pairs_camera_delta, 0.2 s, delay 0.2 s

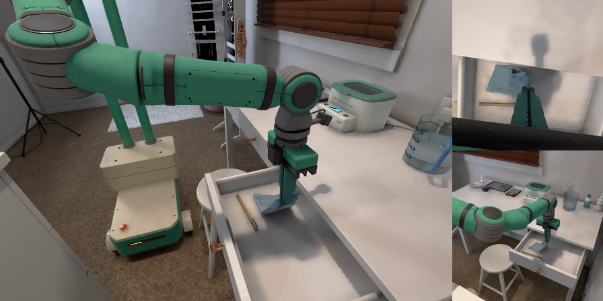R 150 119 530, 9 84 53, 26 49 -83, 3. Camera 505, -5 -82 -57

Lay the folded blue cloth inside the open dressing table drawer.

position x=+14 y=+62 z=-10 rotation rx=-1.2 ry=+0.7 rz=-0.8 grip=+2
